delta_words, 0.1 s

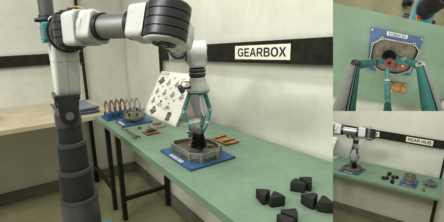R 107 312 1006, 1 100 1, -15 -1 99, 20, tips 0 -16 197, 15 14 198, -13 2 197. Base. Camera 416, -1 22 97, 100 6 0

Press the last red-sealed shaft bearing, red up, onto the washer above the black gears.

R left 2 down 13 cw 1 open 40t500542480i449465468m550476469 B500500500
